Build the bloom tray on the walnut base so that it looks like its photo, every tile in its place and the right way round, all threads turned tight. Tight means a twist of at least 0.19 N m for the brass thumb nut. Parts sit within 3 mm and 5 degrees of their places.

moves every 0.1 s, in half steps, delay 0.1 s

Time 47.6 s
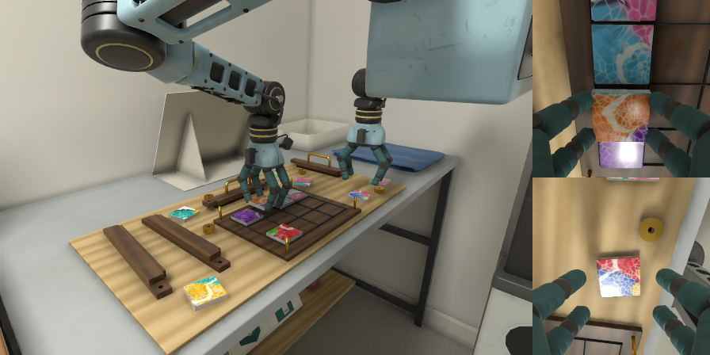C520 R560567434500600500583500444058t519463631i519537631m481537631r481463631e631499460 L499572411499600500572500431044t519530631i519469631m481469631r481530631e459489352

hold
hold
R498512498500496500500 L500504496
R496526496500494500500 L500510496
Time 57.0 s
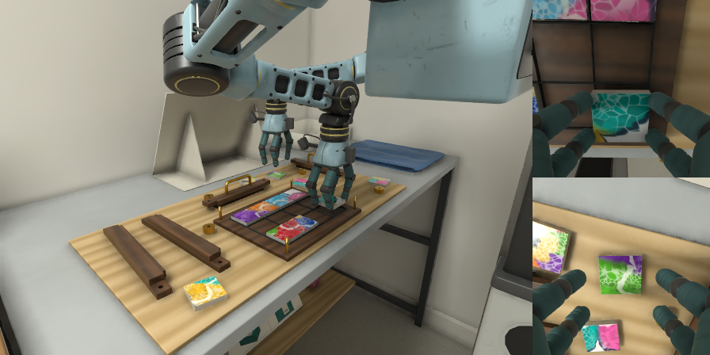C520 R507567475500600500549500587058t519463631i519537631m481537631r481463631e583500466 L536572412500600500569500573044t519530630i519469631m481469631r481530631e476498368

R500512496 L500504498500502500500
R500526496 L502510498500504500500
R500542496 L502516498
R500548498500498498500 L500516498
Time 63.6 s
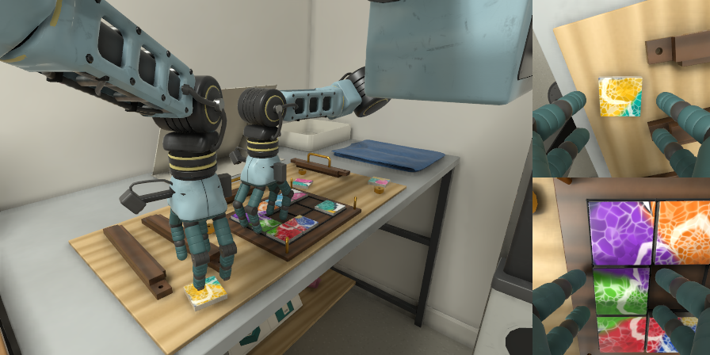C520 R499571392500600500570500572058t519463631i519537631m481537631r481463631e559516440 L477567345500600500448500586058t519537630i519463631m481463631r481537631e464478278

R494420566500576500500
R491448592500610498500e518486532
R490476604500630498500e525494531
R490490602500638498500
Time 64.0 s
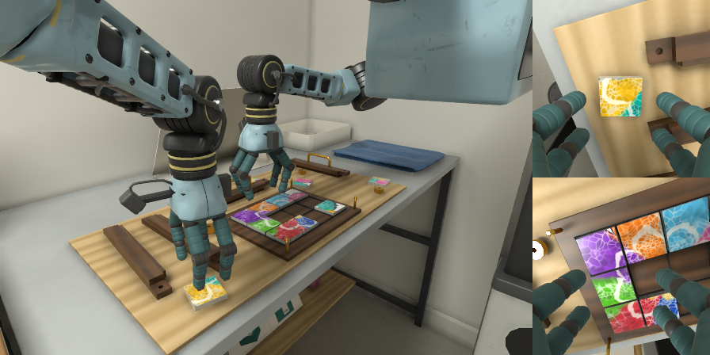C520 R498559401499600500591501541058t519463631i519537631m481537631r481463631e561514444 L477567345500600500448500586058t519537630i519463631m481463631r481537631e464478278

R491498596502640500500e522502517
R491500590502640500500e518496516
R492500588502640500500
R492498586500640500500
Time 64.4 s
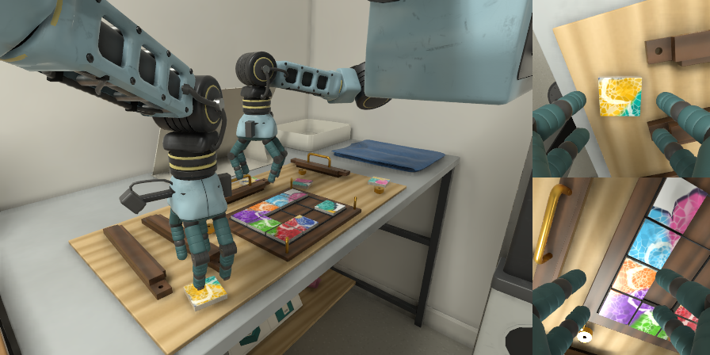C520 R495558419500600500591500459058t519463631i519537631m481537631r481463631e565513448 L477567345500600500448500586058t519537630i519463631m481463631r481537631e464478278

R492500586500640500500
R492500586500640500500e505494511
R491500590502640500500
R489498593502638500500
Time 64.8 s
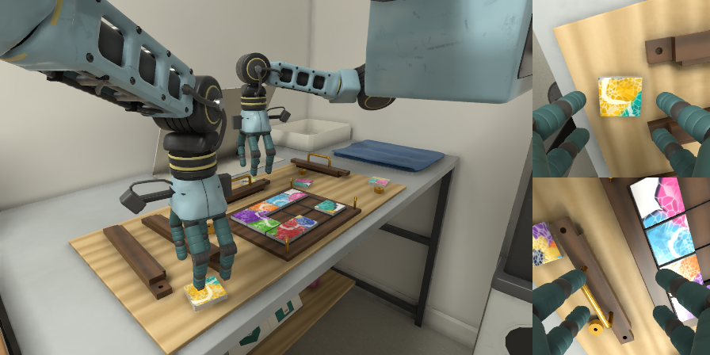C520 R493559436500600499519499402058t519463631i519537631m481537631r481463631e568513450 L477567345500600500448500586058t519537630i519463631m481463631r481537631e464478278

R489500597502632500500
R491506598502622500500
R492520588502602500500
R496534572502576500500
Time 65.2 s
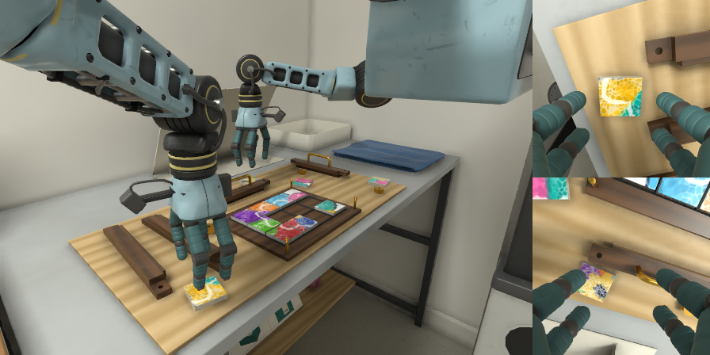C520 R490559453500600499444500417058t519463631i519537631m481537631r481463631e566512450 L477567345500600500448500586058t519537630i519463631m481463631r481537631e464478278

R497542546502546502500
R499538522
R501526506
hold
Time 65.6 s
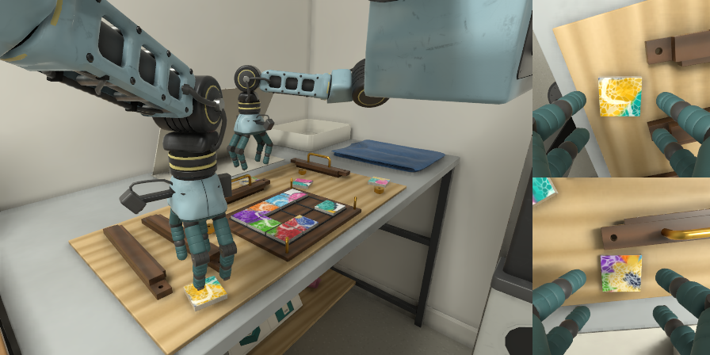C520 R489566460500600500423500436058t519463631i519537631m481537631r481463631e565513449 L477567345500600500448500586058t519537630i519463631m481463631r481537631e464478278

hold
hold
hold
R502512500
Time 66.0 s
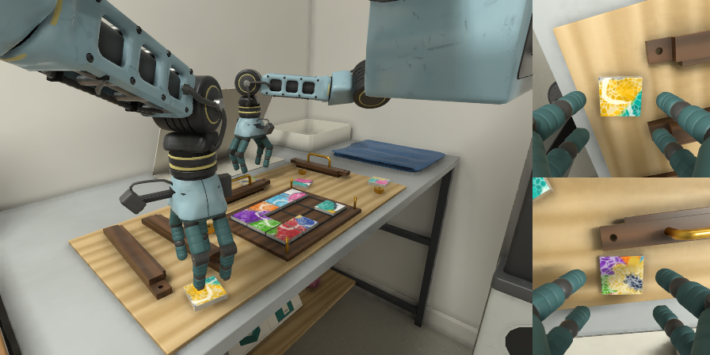C520 R489567460500600500423500436058t519463631i519537631m481537631r481463631e566513449 L477567345500600500448500586058t519537630i519463631m481463631r481537631e464478278

R502526500500498500500
R502540498
R500546498500498500500
R500544498
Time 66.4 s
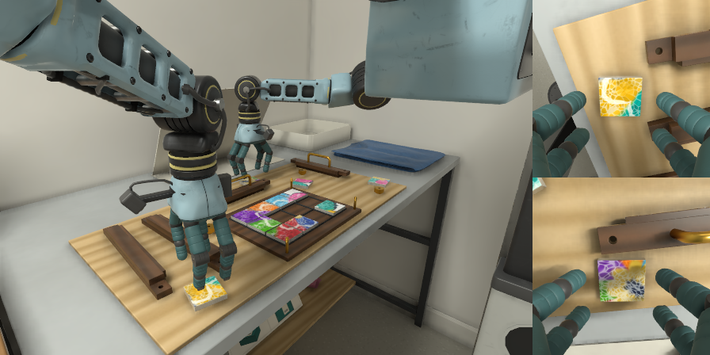C520 R489573460500600500424500435058t519463631i519537631m481537631r481463631e565514447 L477567345500600500448500586058t519537630i519463631m481463631r481537631e464478278

R502536500t500505500i500495500m500495500r500505500
R504524500
R502512500t500505500i500495500m500495500r500505500
Rt500505500i500495500m500495500r500505500
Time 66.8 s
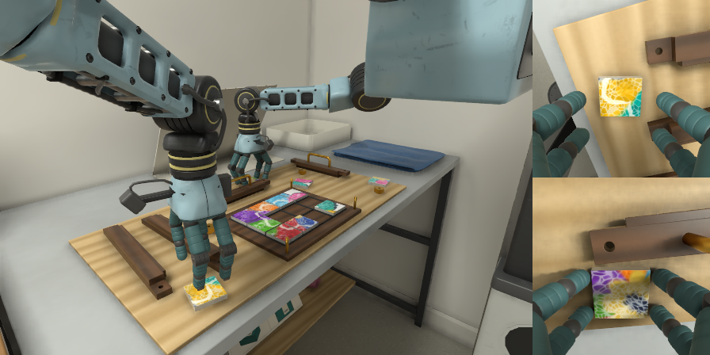C520 R489578460500600500424500435049t519467631i519533631m481533631r481467631e564514446 L477567345500600500448500586058t519537630i519463631m481463631r481537631e464478278

Ri500495500m500495500r500505500
hold
Rt500507499i500486498m500488498r500512498
Rt500512497i500479495m500480495r500520495
R504498500t500512497i500479495m500480495r500520495
R504482500
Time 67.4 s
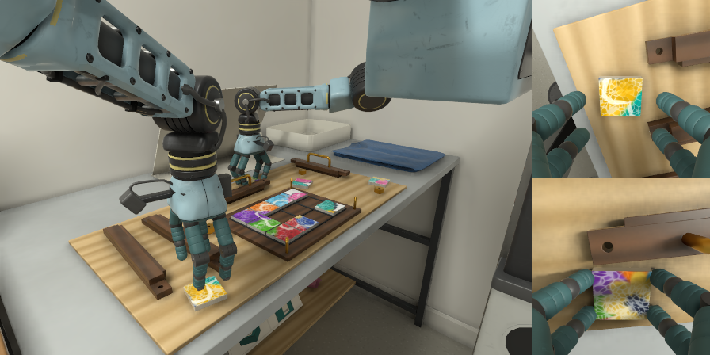C520 R489578460500600500424500435045t519470630i519531631m481531631r481470631e564514446 L477567345500600500448500586058t519537630i519463631m481463631r481537631e464478278

R504458500500498500500
R504422496500492500500
R508398487500478500500
R516402464500442500500
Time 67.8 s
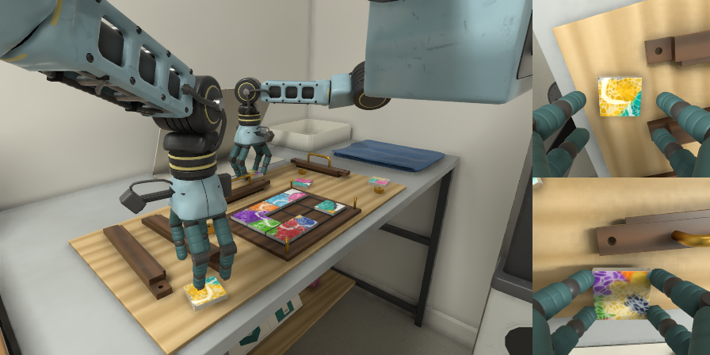C520 R489567460500600500427500431045t519470630i519531631m481531631r481470631e566513449 L477567345500600500448500586058t519537630i519463631m481463631r481537631e464478278

R527422439500406498500e520494520
R533454423500382498500e522502515
R536478420498374498500
R533494423498372498500
